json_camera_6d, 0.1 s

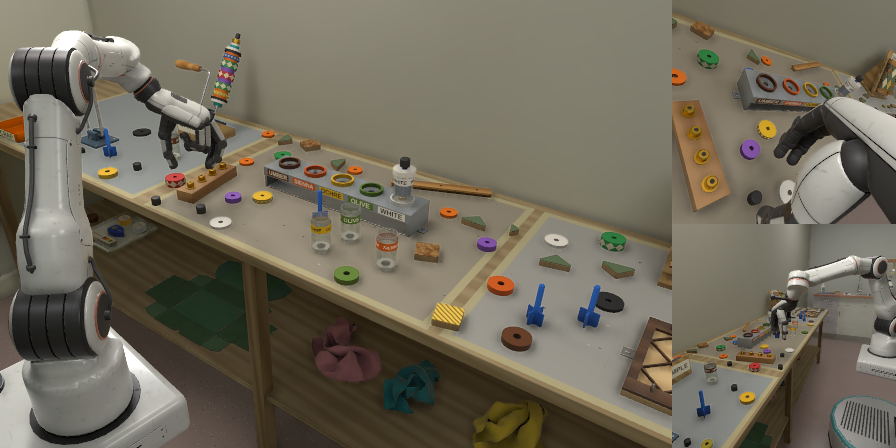R -353 -159 1420, -1 87 50, 98 -9 17, 67, tips 22 17 177, 34 104 178, 9 107 178, -14 57 94, -31 56 85. Base. Camera 1518, 1 -86 -50
{"arm": {"position": [-0.353, -0.159, 1.420], "rotation": [-0.198, -0.488, 0.850, 0.980, -0.094, 0.175], "gripper": 0.067, "thumb": [0.022, 0.017, 0.177], "index": [0.034, 0.104, 0.178], "middle": [0.009, 0.107, 0.178], "ring": [-0.014, 0.057, 0.094], "little": [-0.031, 0.056, 0.085]}, "base": [0.000, 0.000, 0.000]}

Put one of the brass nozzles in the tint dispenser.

{"arm": {"position": [-0.372, -0.159, 1.463], "rotation": [-0.086, -0.505, 0.859, 0.996, -0.038, 0.077], "gripper": 0.047, "thumb": [0.022, 0.027, 0.177], "index": [0.034, 0.091, 0.178], "middle": [0.009, 0.095, 0.178], "ring": [-0.015, 0.057, 0.094], "little": [-0.030, 0.056, 0.085]}, "base": [0.000, 0.000, 0.000]}
